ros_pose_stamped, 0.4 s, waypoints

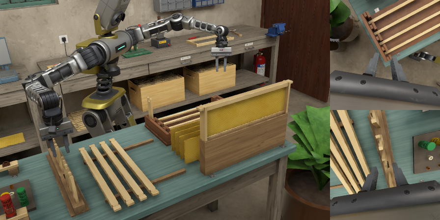R 198 -680 186, 0 0 -100, -63 -77 0, 37. L 602 222 240, 6 -29 -96, -98 -17 0, 30. Base. Camera 965 -1463 801, -36 83 -42, 93 37 -6
right_pose: {position: {x: 0.1978, y: -0.6804, z: 0.1861}, orientation: {x: -0.942, y: 0.336, z: -0.001, w: 0.000}}
right_gripper: {position: 0.0366}
left_pose: {position: {x: 0.6020, y: 0.2219, z: 0.2398}, orientation: {x: 0.758, y: -0.635, z: 0.116, w: 0.094}}
left_gripper: {position: 0.0303}
base: {forward: 0.0000, left: 0.0000, turn_left: 0.000}

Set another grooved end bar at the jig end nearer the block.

right_pose: {position: {x: 0.1983, y: -0.6790, z: 0.1018}, orientation: {x: -0.942, y: 0.335, z: 0.000, w: 0.000}}
left_pose: {position: {x: 0.6020, y: 0.2218, z: 0.2399}, orientation: {x: 0.758, y: -0.635, z: 0.116, w: 0.094}}
